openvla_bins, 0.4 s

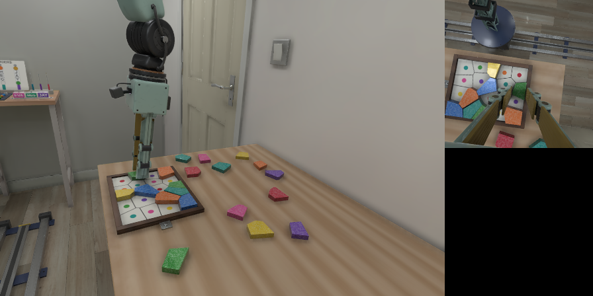R -231 51 679, -18 94 30, -48 -35 80, 43. Camera 356, 7 -93 -37

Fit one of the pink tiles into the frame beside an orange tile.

142 108 133 130 132 127 98
